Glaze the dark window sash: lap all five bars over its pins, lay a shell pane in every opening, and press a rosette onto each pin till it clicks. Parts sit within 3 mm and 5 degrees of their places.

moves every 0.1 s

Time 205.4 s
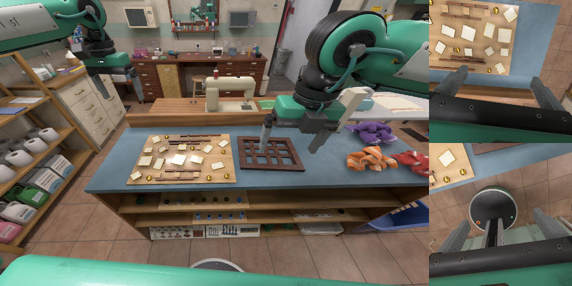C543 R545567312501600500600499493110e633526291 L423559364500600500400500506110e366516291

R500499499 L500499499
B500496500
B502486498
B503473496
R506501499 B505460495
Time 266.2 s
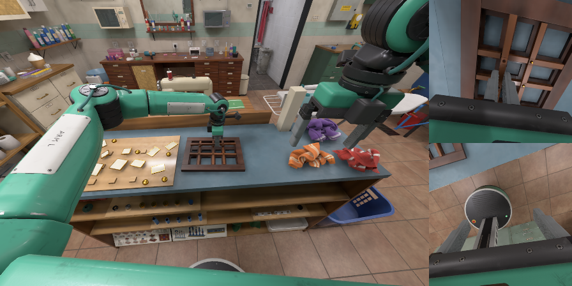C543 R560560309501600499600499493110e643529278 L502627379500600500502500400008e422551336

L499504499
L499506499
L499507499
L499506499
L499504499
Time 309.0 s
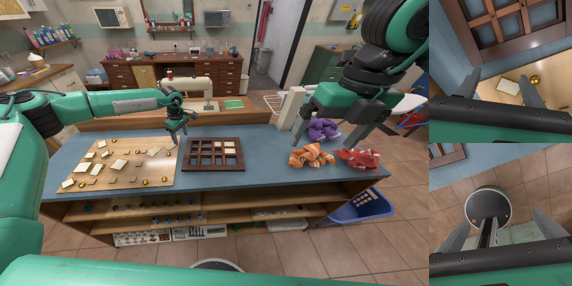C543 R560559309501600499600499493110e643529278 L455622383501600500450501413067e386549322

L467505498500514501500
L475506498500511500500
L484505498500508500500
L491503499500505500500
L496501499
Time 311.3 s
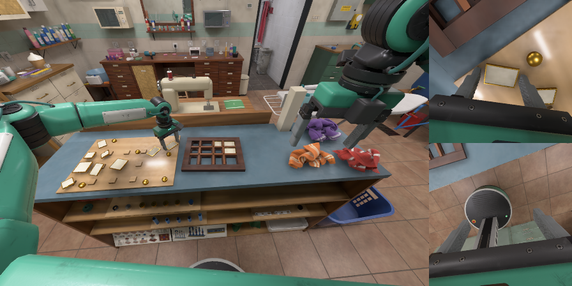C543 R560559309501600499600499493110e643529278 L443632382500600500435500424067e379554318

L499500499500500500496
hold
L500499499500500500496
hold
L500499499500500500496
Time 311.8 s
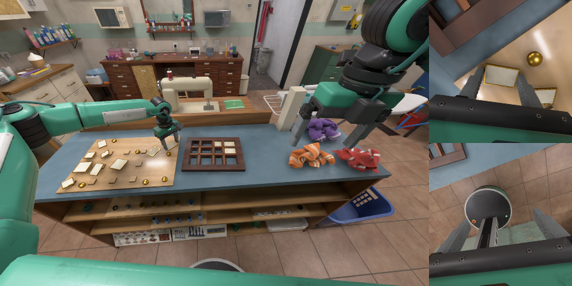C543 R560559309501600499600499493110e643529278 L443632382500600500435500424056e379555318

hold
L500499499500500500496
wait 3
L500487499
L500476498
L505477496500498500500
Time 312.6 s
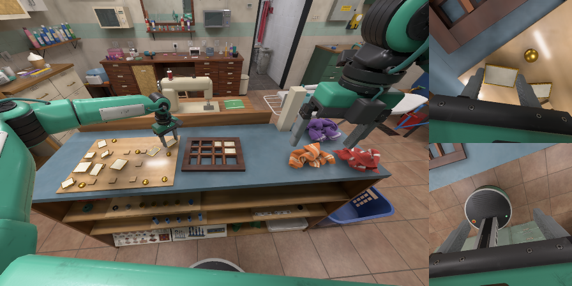C543 R560559309501600499600499493110e643529278 L444627382500600500435500424056e378553318

L512487494500496500500
L522492491500493500500e511493507
L530493488500491500500e516492510
L538493484500489500500
L544494481500487500500
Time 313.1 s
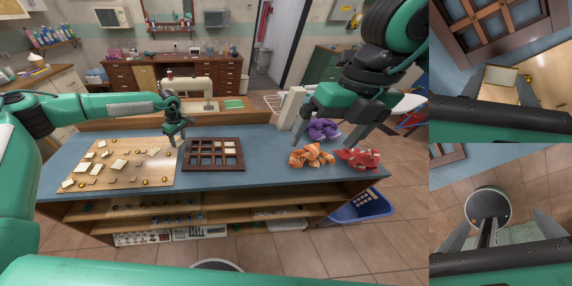C543 R560559309501600499600499493110e643529278 L458623376500600500447500415056e384549321

L547495480500486500500
L547496480500485500500
L546498480500485500500
L546500480500486499500e531497514
L546503480500486499500e534498514
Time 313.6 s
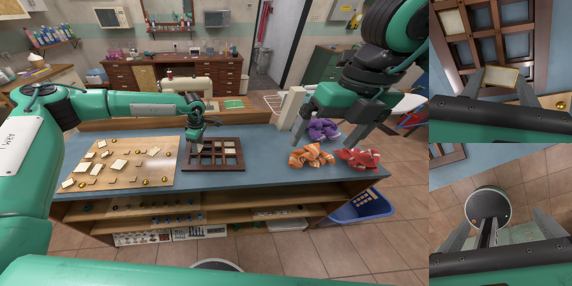C543 R560559309501600499600499493110e643529278 L483622366500600500471500404056e398547328

L545504480500485500500e535499513
L540505482500485500500
L534505485500486500500
L527505489500488499500
L520504491500491499500
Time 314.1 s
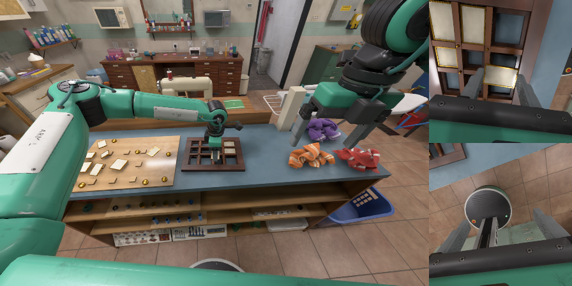C543 R560560309501600499600499493110e643529278 L501625359500600500496500400056e413547334

L512504494500494499500
L506503496500496500500
L502501498
hold
L499499499
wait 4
L498500499
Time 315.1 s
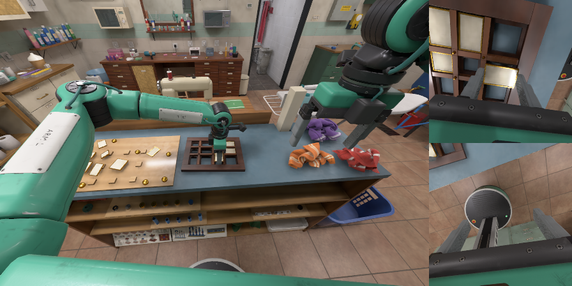C543 R560560309501600499600499493110e643529278 L504627358500600500500500400056e417548335

hold
hold
hold
L499502499
L498506498
L498508498500499500500
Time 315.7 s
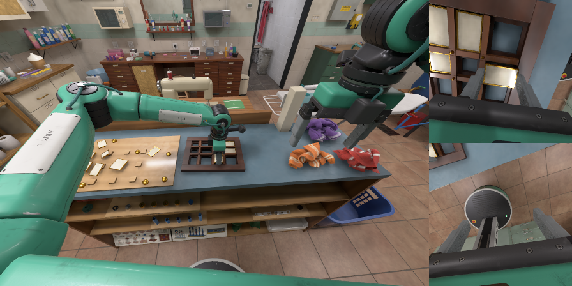C543 R560560309501600499600499493110e643529278 L503628358500600500500500400056e417549335

L499507499
L500505499
L500503499
hold
hold
L499499499500500500510
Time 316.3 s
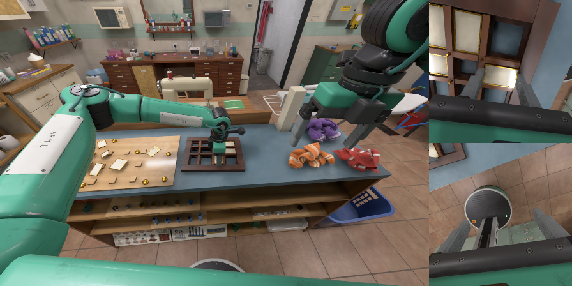C543 R560560309501600499600499493110e643529278 L504631358500600500501500400056e417550335

L499499499500500500508
hold
hold
hold
hold
L499487499
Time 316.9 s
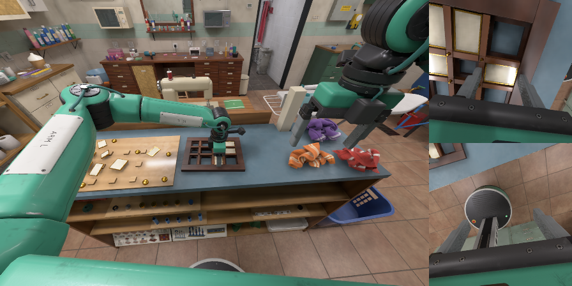C543 R560560309501600499600499493110e643529278 L503631358500600500501500400064e417550335

L498477499
L492478499501501500500
L483487498501501500503
L472492497500501500500e476494493
L462493497500502500500e466493489
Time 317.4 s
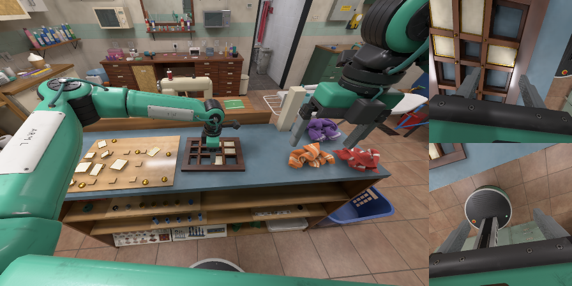C543 R559560309500600499600499493110e643529278 L495623357500600500500500400067e410546333

L452492496500503500500e459495485
L445492495500503500500e451498480
L441494495500503500500e449499476
L441495496500503500500e450500473
L442495496e453502471
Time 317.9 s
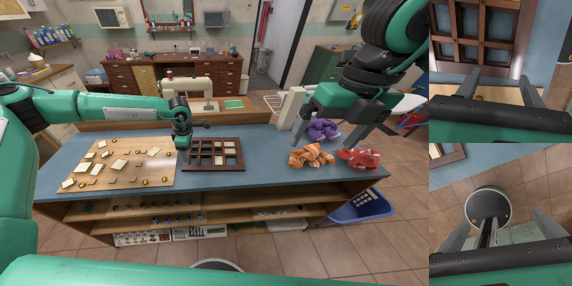C543 R560560309501600499600499493110e643529278 L467619355501600501494501400067e385544321

L441496495500502501500e456503469
L441497495500503501500e458505467
L441498495500503500500e461506465
L442499495499503500500e464506464
L442500495500503501500e467506463
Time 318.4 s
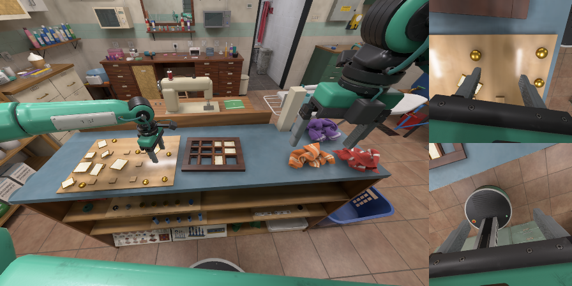C543 R560559309501600499600499493110e643529278 L437619353501600500489500401067e363546303

L442501495500503501500e469508462
L442502495500503500500e471511461
L442503495500503500500e476511463
L444504495500503501500e478510463
L449504496500503501500e485509471
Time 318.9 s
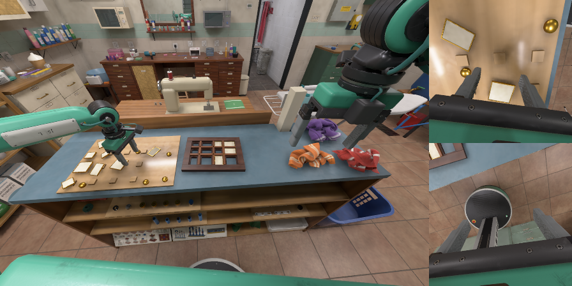C543 R560560309501600499600499493110e643529279 L407621351501600500483500401067e348551282

L457504496500503501500
L467504497
L475504497500501500500
L484503498500501500500
L491502499
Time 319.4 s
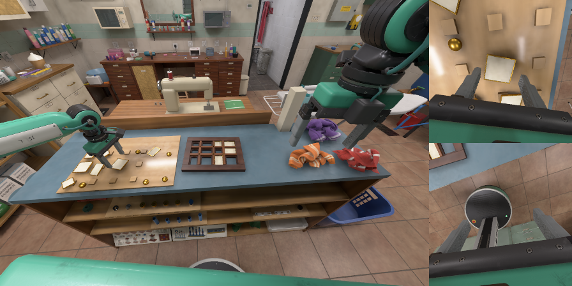C543 R560560309501600499600499493110e643529279 L393623350501600500481500402067e343555272

L497501499500501501500
L499500499
hold
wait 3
L502498499
L503498499
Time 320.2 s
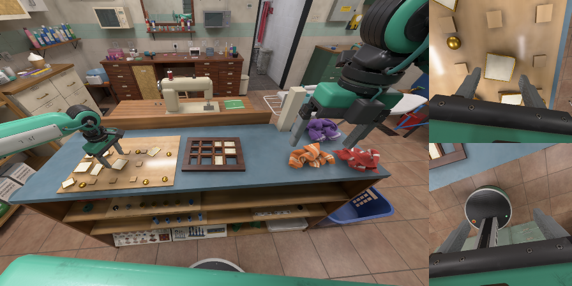C543 R560560309501600499600499493110e643529279 L392623350500600500480500402067e343555271

hold
hold
hold
L500508500
L501516501
L501517501
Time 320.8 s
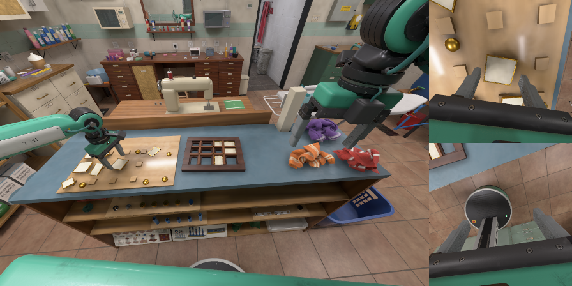C543 R560560309501600499600499493110e643529279 L392627350500600500480500402067e344555272

L501513500
L500507499
L500503499
hold
L501499499
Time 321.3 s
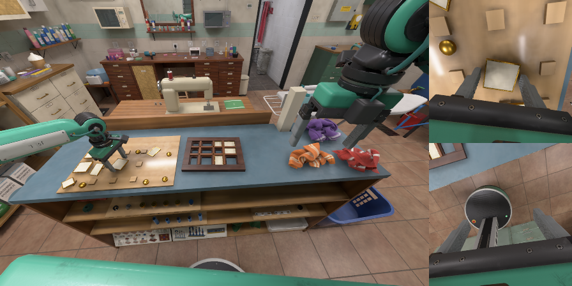C543 R560560309501600499600499493110e643529279 L392631350500600500480500402067e344556273

L501499499500500500496
hold
L500499499500500500496
hold
L500499499500500500496
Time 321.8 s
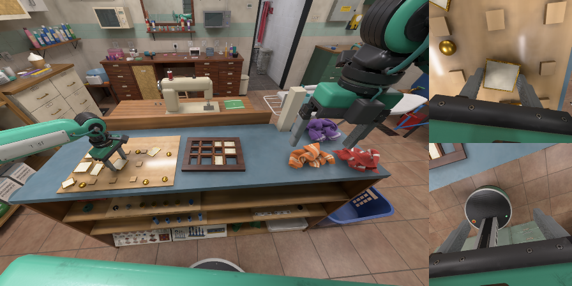C543 R560560309501600499600499493110e643529279 L392631350500600500480500402059e344556273

hold
L501499499500500500496
hold
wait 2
L500487499
L501476499
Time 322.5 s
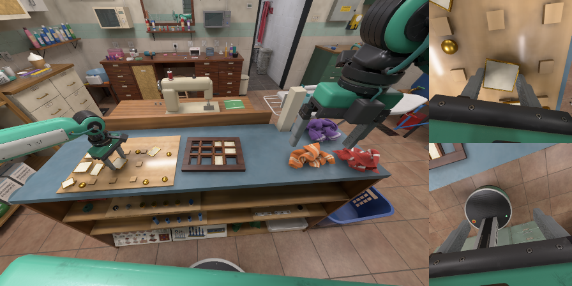C543 R560560309501600499600499493110e643529279 L392628350500600500480500402056e344556273

L507478499
L515487499500499500500e504493509
L526493501e506491515
L535493502500498500500e509491521
L545494502500498500500e514491529
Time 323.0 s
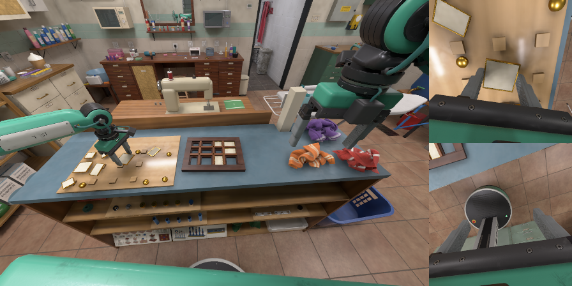C543 R560560309501600499600499493110e643529279 L404622351500600500482500402056e346553278

L551494501500498500500
L554495502500498500500
L555495502500497499500
L555496502e527490538
L555497502501498500500
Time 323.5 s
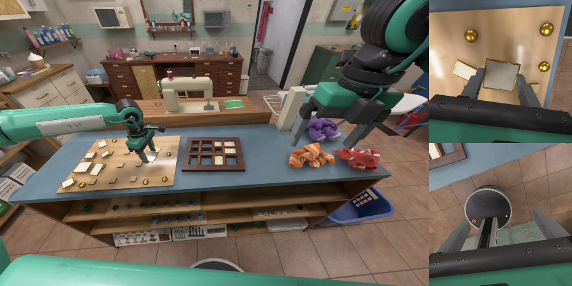C543 R560560309501600499600499493110e643529279 L432620353500600500486500401056e357548296

L554498502501497500500
L554499502
L554499503500498499500e539494536
L554500503500497499500
L554500502500497499500
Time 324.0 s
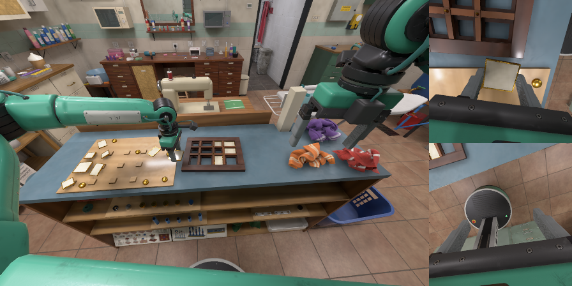C543 R560560309501600499600499493110e643529278 L460620355500600500491500400056e376545315

L554501501500498500500
L554501502500498500500
L553502502500497500500e547499525
L553503502501497499500e548500522
L554503502501498499500e549503520
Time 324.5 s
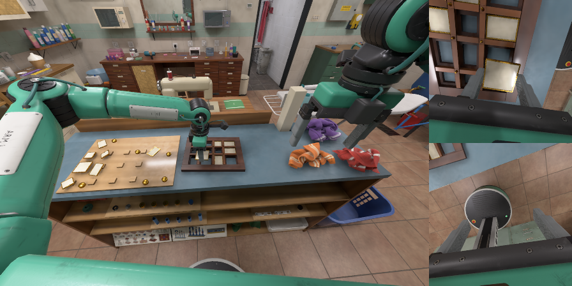C543 R560559309501600499600499493110e643529278 L488622356500600500496500400056e400544329

L553504502500498499500e551506518
L552505502500497499500
L546506502
L539506501501498500500
L530505501500498500500
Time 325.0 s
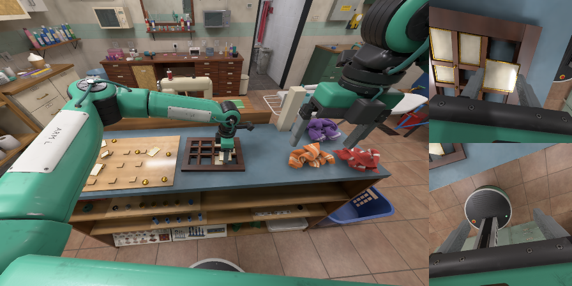C543 R560560309501600499600499493110e643529278 L513625357500600500500500400056e423547336

L523504501500498499500
L514503500
L508503499501499500500
L503501499
hold
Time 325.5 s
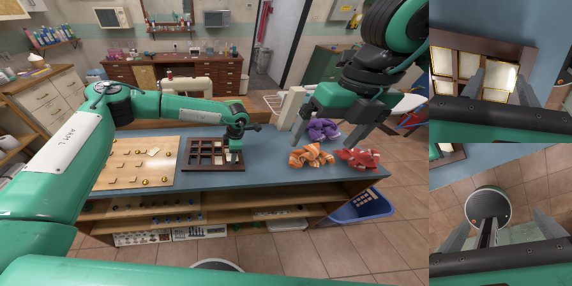C543 R559560309501600499600499493110e643529278 L519627358500600500502500400056e431549337

hold
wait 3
L497499499
hold
hold
hold
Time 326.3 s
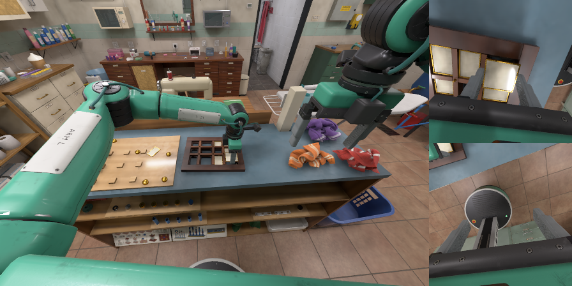C543 R559560309501600499600499493110e643529278 L518627358500600500501500400056e430549337

L499503499
L499506499
L499508499
L499506499
L499505499
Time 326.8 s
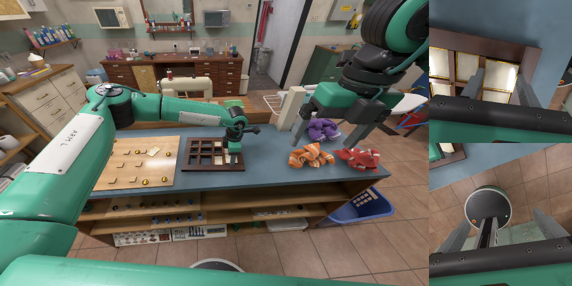C543 R559560309501600499600499493110e643529278 L518630358500600500501500400056e431551337

L499503499
hold
hold
hold
L499499499500500500510
L499499499500500500508
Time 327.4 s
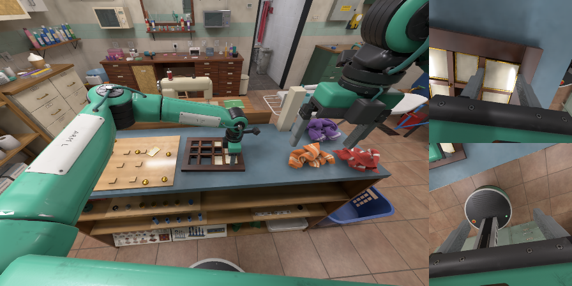C543 R559560309501600499600499493110e643529278 L518631358500600500501500400064e431551337

hold
hold
hold
hold
L499487499
L498477500
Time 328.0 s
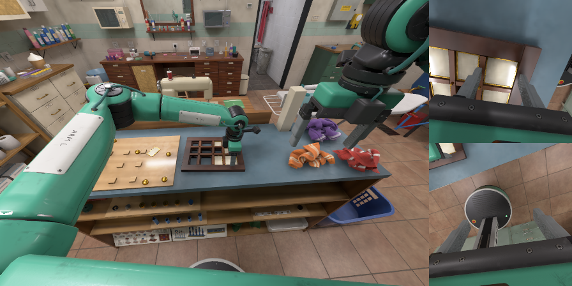C543 R559560309501600499600499493110e643529278 L518628358500600500501500400064e431550337

L492478500500501500500
L485487501500502500503
L474492503500504499500
L464493505500505499500e469494495
L453493506500506500500
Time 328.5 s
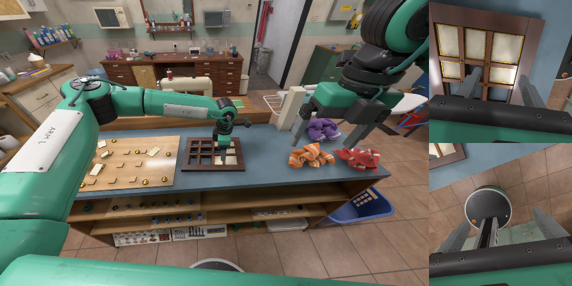C543 R559560309501600499600499493110e643529278 L506622360500600500495500400067e421546335

L447493506500507500500
L444494507500508500500
L444496507500508500500
L444497507500507501500
L444498507500507501500
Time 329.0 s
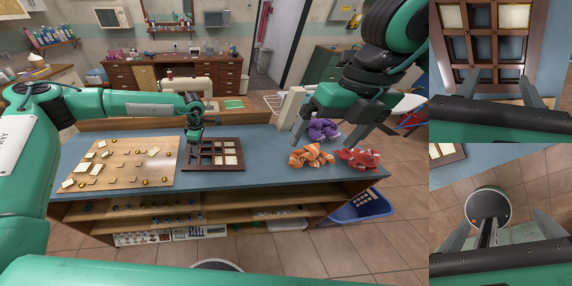C543 R560560309501600499600499493110e643529278 L478620364500600500482500402067e396546328

L445499507500508500500e461501480
L445501507500508500500e462501478
L445502507500508501500e465503478
L444503507500507501500e468506478
L445503507500507500500e468506476
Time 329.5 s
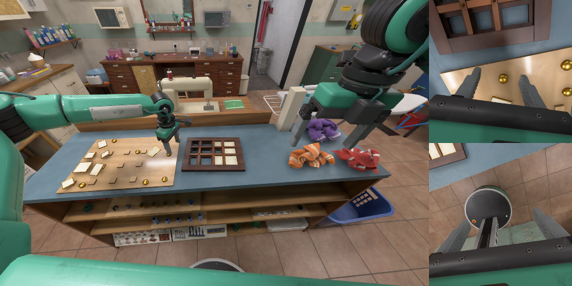C543 R560560309501600499600499493110e643529278 L449621368500600500468500405067e376547316

L446504507500507500500e472506477
L452505506500508500500
L459506505500508501500
L468505504500506501500
L476505503500505500500
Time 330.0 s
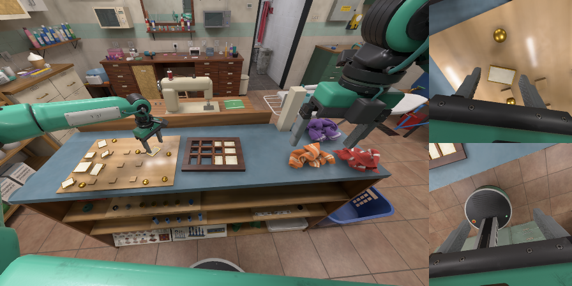C543 R560559309501600499600499493110e643529278 L427624371500600500456500410067e365550305

L485504501
L491503501500502500500
L496501500
hold
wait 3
L501499499
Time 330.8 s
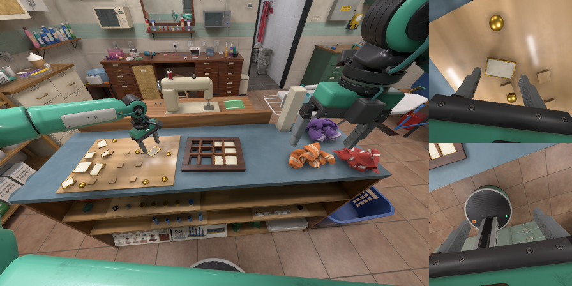C543 R560559309501600499600499493110e643529278 L424625371501600500454500411067e363551303

L502499499
L502499499
hold
hold
L500507499
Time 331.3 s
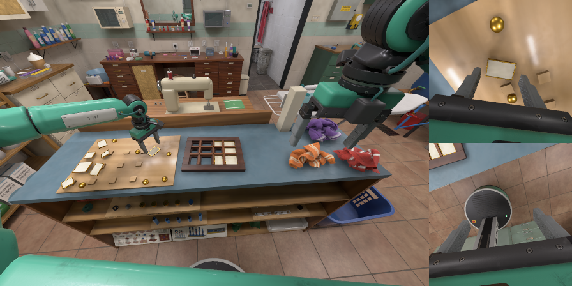C543 R560559309501600499600499493110e643529278 L424625371501600500454500411067e363551304

L500514499
L500516499
L500513499
L500508499
hold
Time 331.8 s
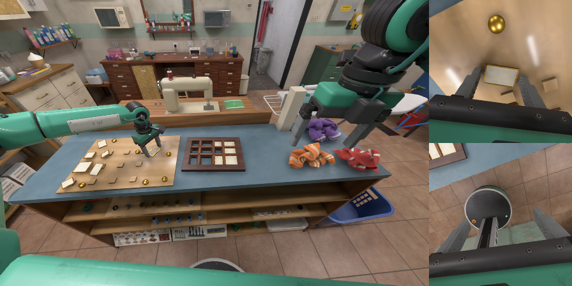C543 R560559309501600499600499493110e643529278 L424632371501600500454500411067e363554304

L500500498
L500499498501500500496
L500499499
L500499499500500500496
hold
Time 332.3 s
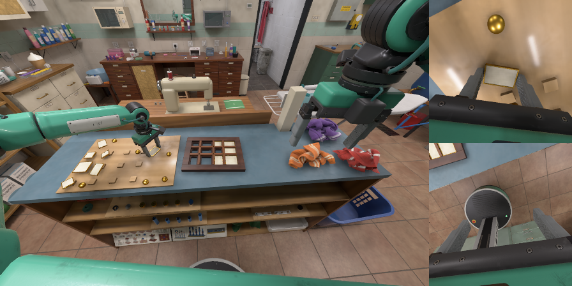C543 R560559309501600499600499493110e643529278 L424632371501600500454500411059e363554304

L500499499500500501496
hold
L500499499500500500496
hold
hold
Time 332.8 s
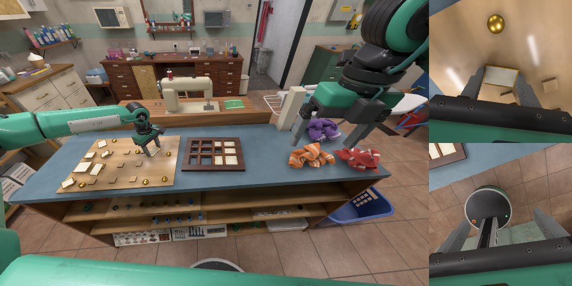C543 R560559309501600499600499493110e643529278 L424632371500600500454500411056e363554304

hold
L501487499e502492501
L501476499
L506477498500499500500
L512487495500497500500
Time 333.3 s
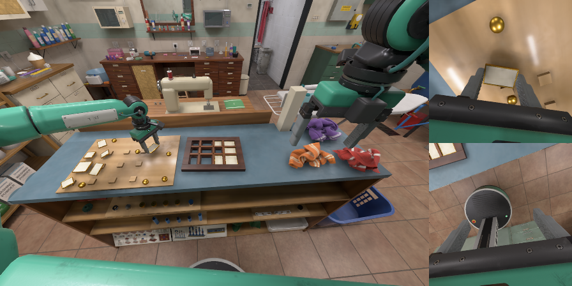C543 R560559309501600499600499493110e643529278 L425626371500600500454500411056e363550304

L521493493500494500500
L530494492500492500500
L538494489500491500500
L544495487500490500500
L546497486500489500500e524493521
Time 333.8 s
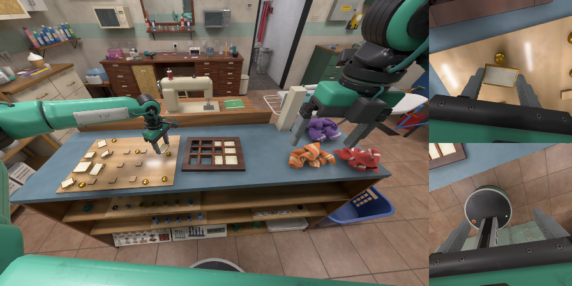C543 R560559309501600499600499493110e643529278 L441623367500600500468500405056e370549310

L547498486500488500500
L547500486500488499500
L545503486500488499500
L540504488500488500500
L535504489500489500500
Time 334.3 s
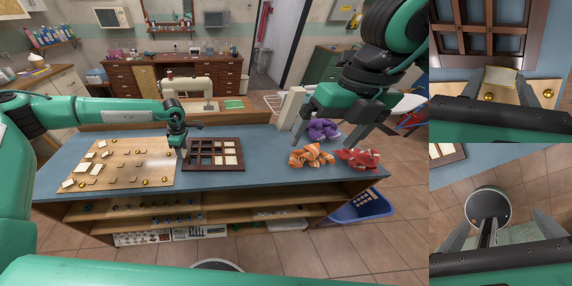C543 R560560309501600499600499493110e643529278 L465624360500600500489500401056e383547321

L527504492500491499500
L520504493500492499500
L513503496500495500500
L508503497501497500500
hold
